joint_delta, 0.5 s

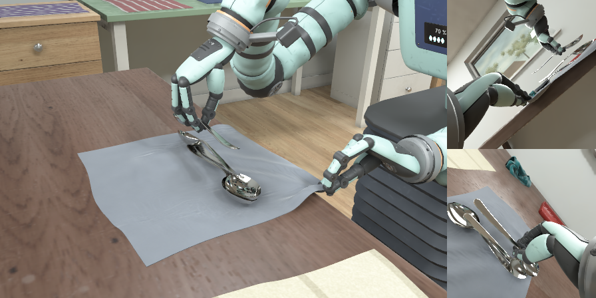R joints 67 16 -23 104 70 -144 100, 588 -54 55, 0 0 -100, 100 -1 0, 0, tips 13 34 103, 18 42 104, 4 41 105. L joints 53 48 -79 134 -15 -116 130, 481 102 8, 85 -5 -52, -53 0 -85, 0, tips 7 -42 103, 20 -41 105, 3 -54 104. Torso joints 121. Base. Camera 820 452 290, -42 -79 -44, -88 47 1

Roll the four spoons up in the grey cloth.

R486506487502477530486500t501503499i500497499m500500500 Lt507487496i496511495m500502500
